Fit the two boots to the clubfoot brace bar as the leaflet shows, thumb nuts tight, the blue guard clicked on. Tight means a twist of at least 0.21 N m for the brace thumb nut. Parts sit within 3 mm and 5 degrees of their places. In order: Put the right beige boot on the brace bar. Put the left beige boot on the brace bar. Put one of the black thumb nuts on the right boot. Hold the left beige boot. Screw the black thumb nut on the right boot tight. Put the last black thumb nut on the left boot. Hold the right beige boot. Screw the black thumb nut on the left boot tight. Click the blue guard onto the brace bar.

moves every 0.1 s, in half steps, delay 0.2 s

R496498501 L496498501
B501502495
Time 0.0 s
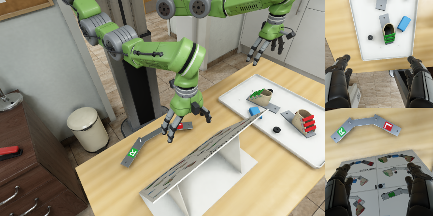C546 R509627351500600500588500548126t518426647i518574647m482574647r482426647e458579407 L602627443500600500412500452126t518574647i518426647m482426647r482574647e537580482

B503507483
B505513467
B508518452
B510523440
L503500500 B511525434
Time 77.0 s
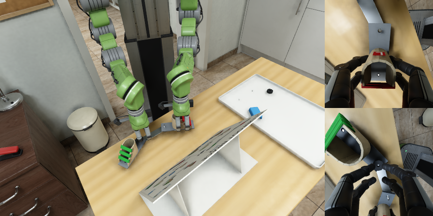C546 R465667372500600500476500597014t518485646i518515646m482514646r482486646e436617442 L506671389500600499494501600039t518527646i518472645m482472646r482527645e519621464

hold
R500508503502500499500
R500504506502478499500t500499500
R496494511502432499500
R490488516500396500500
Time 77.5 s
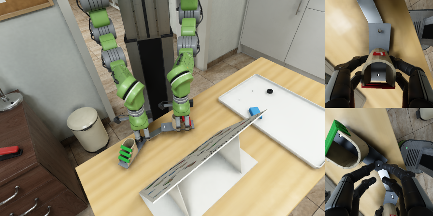C546 R465667372500600500473500596013t519485647i518515647m482514646r482486646e436616442 L506671389500600499494501600039t518527646i518472645m482472646r482527645e519621464

R488490516500382500500i500500499
R485496513500380500500
R484500509500380500500t500501500 Lt500466485m500550470
R483502504500380500500
R482504500500380500500
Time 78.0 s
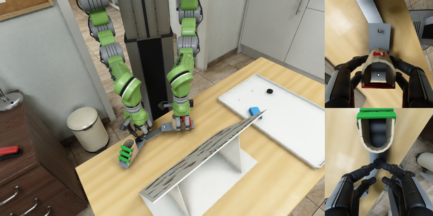C546 R462665376500600500403500524014t519484647i518515647m482514646r482486646e433612447 L506671389500600499494501600039t518527646i518472645m482472646r482527645e519621464

R485508498500402500500
R492514499500450500500
R501514502500508500500
R511512504500568500500e504510499
R517510504501608502500t500499500e506512495
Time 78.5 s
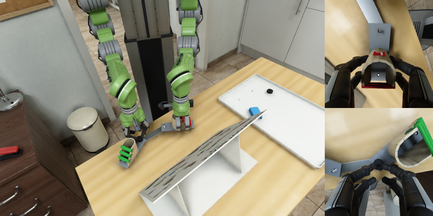C546 R459667375500600499407500463013t519486647i518515646m482514646r482486646e432610448 L506671389500600499494501600039t518527646i518472645m482472646r482527645e519620464

R518510500503620500500t500499500
R517510496502622499500
R515510493502624499500
R513510491503624500500
R511508488503622500500t500498501
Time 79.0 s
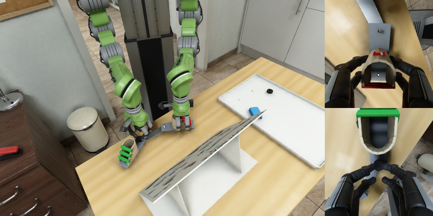C546 R463667374500600499422501563013t518486646i518515646m482514646r482486646e434614446 L506671389500600499494501600039t518527646i518472645m482472646r482527645e519621464

R506502492502576499500i500500501
R498490504502484499500
R493486514500412500500
R489490515500384500500t501500500
R485496513500380500500
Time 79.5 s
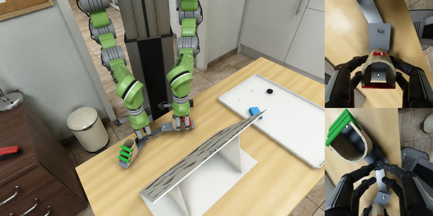C546 R464665374500600500439500579015t518484647i518515647m482514646r482486646e435614444 L506671389500600500494500600039t518527646i518472645m482472646r482527645e519621464

R484500509500380500500
R483502504500380500500
R482504500500380500500
R486508499500402500500
R493516501500450500500t499501499
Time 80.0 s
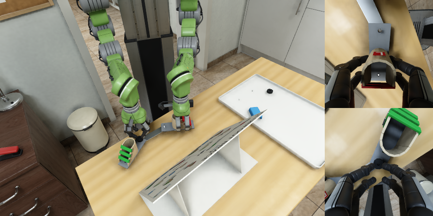C546 R460666375500600500402500479015t519484647i518515647m482514646r482486646e433610447 L506671389500600499494500600039t518527646i518472645m482472646r482527645e519621464

R501516502500508500500
R510512505500568500500t500501500
R518510505501606502500t500501500
R518510503503620500500
R519510497502624499500
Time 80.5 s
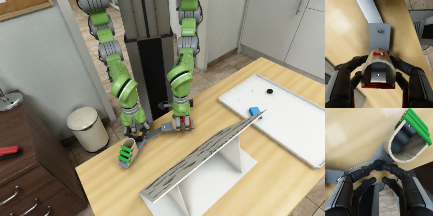C546 R461667375500600499400500500014t518485646i518515646m482514646r482486646e433612447 L506671389500600499494501600039t518527646i518472645m482472646r482527645e519621464

R516510494502624499500
R513510491502622499500
R511508488502622499500t501500501
R506502492502578499500
R498492504503484500500
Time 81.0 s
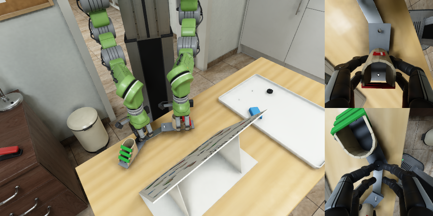C546 R465667373500600499457501590013t518485646i518515646m482514646r482486646e435617444 L506671389500600499494501600039t518527646i518472645m482472646r482527645e519621464

R493486514502412499500
R489488515502386499500t500499500
R485496513500380500500
R484502509500378500500
R483504504500380500500
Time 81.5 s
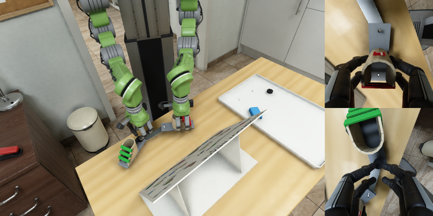C546 R462665375500600500411500545014t519485647i518515647m482514646r482486646e434613446 L506671389500600499494501600039t518527646i518472645m482472646r482527645e519621464

R482504500500380500500
R486508499500402500500
R492514499500450500500
R501514502500510500500
R511512504500568500500
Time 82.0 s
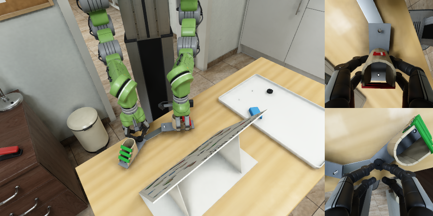C546 R459667375500600500409500459014t519484647i518515647m482514646r482486646e432610447 L506671389500600499494501600039t518527646i518472645m482472646r482527645e519621464

R517510504500606500500
R520510501503620500500t500501499
R519510497503624500500
R516510494502624499500t500501500
R513510491502624499500
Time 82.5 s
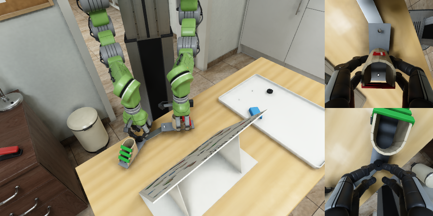C546 R462667375500600499410500544014t518485646i518515646m482514646r482486646e434614446 L506671389500600499494501600039t518527646i518472645m482472646r482527645e519621464

R511508488502624499500
R506502492503578500500
R500492506503484500500
R493486514502410499500t500499500
R489488515499384498500
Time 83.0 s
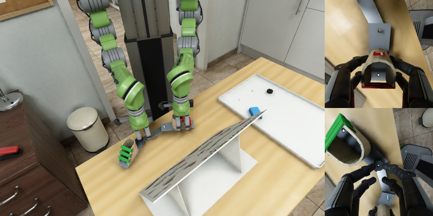C546 R465666373500600500457500590013t518486646i518515647m482514646r482486646e436616443 L506671389500600500494500600039t518527646i518472645m482473646r482527645e519621464

R485496513500380500500
R482502510500380500500
R483504504500380500500
R482504500500380500500
R485506498500402500500e494480502 Le500504500
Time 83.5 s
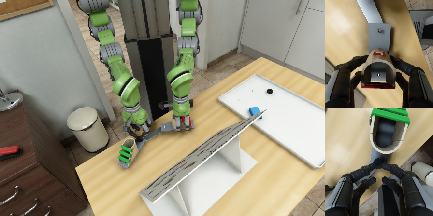C546 R461666376500600500400500502014t518485646i518515647m482514646r482486646e433612447 L506671389500600500494500600039t518527646i518472645m482472646r482527645e519621464

R494514500500450500500
R503514500500508500500
R510510505500568500500 Le500496503
R518510505500608500500
R520510501503620500500
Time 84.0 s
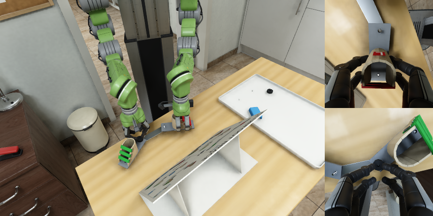C546 R459667375500600499402500479014t518485646i518515646m482514646r482486646e433611447 L506671389500600499494501600039t518527646i518472645m482472646r482527645e519621464

R517510498503622500500
R516510494502622499500
R515510490502624499500t501500501
R511508488502624499500
R506506489502600499500e505506485 Le501504502
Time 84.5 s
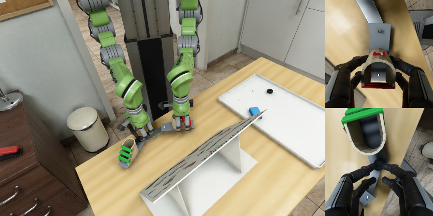C546 R464667374500600499438501579014t518485646i518516646m482514646r482486646e435616444 L506671389500600499494501600039t518527646i518472645m482472646r482527645e519620464

R502506496502552499500i500499500
R500506500502518499500
Rt500499501
Ri500498500
R498502507500478500500t500498501
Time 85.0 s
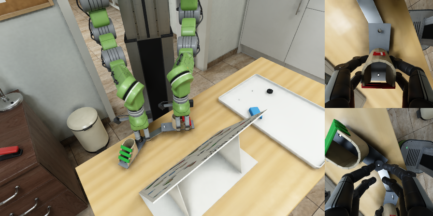C546 R465667372500600499479501598014t519486646i518516647m482514646r482486646e436616442 L506671389499600499494501600039t518527646i518472645m482472646r482527645e519621464

R495494512501432502500
R493488517503396500500
R489488515502382499500i500501500
R485494513500380500500t500501499i500501500
R484498509500380500500
